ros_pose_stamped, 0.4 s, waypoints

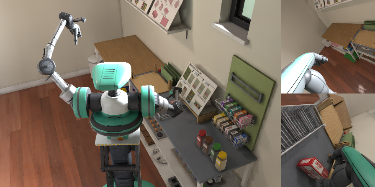R 594 -444 98, 20 -35 -91, 86 51 -1, 27, tips 15 18 124, 15 76 125, 6 44 74, -10 40 66, -22 39 60. L 393 268 793, 0 0 -100, -100 0 0, 96, tips 15 12 123, 21 -106 124, 4 -106 125, -13 -107 122, -28 -104 102. Base. Camera -1250 -210 1543, 80 3 -60, 1 -100 -4
right_pose: {position: {x: 0.5944, y: -0.4440, z: 0.0981}, orientation: {x: 0.486, y: 0.849, z: -0.105, w: 0.178}}
right_gripper: {position: 0.0270}
right_thumb: {thumb_x: 0.0151, thumb_y: 0.0178, thumb_z: 0.1242}
right_index: {index_x: 0.0153, index_y: 0.0760, index_z: 0.1254}
right_middle: {middle_x: 0.0062, middle_y: 0.0436, middle_z: 0.0745}
right_ring: {ring_x: -0.0096, ring_y: 0.0401, ring_z: 0.0662}
right_little: {little_x: -0.0217, little_y: 0.0387, little_z: 0.0598}
left_pose: {position: {x: 0.3931, y: 0.2676, z: 0.7929}, orientation: {x: 0.708, y: -0.707, z: 0.000, w: 0.000}}
left_gripper: {position: 0.0960}
left_thumb: {thumb_x: 0.0150, thumb_y: 0.0120, thumb_z: 0.1231}
left_index: {index_x: 0.0211, index_y: -0.1057, index_z: 0.1242}
left_middle: {middle_x: 0.0040, middle_y: -0.1062, middle_z: 0.1253}
left_ring: {ring_x: -0.0126, ring_y: -0.1069, ring_z: 0.1215}
left_little: {little_x: -0.0282, little_y: -0.1044, little_z: 0.1022}
base: {forward: 0.0000, left: 0.0000, turn_left: 0.000}

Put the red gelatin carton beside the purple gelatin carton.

right_pose: {position: {x: 0.5949, y: -0.4453, z: 0.0708}, orientation: {x: 0.486, y: 0.849, z: -0.103, w: 0.181}}
right_gripper: {position: 0.0271}
right_thumb: {thumb_x: 0.0149, thumb_y: 0.0172, thumb_z: 0.1244}
right_index: {index_x: 0.0152, index_y: 0.0762, index_z: 0.1254}
right_middle: {middle_x: 0.0062, middle_y: 0.0431, middle_z: 0.0742}
right_ring: {ring_x: -0.0099, ring_y: 0.0401, ring_z: 0.0670}
right_little: {little_x: -0.0215, little_y: 0.0387, little_z: 0.0598}
left_pose: {position: {x: 0.3932, y: 0.2675, z: 0.7929}, orientation: {x: 0.708, y: -0.707, z: 0.000, w: 0.000}}
base: {forward: 0.0001, left: -0.0001, turn_left: 0.000}
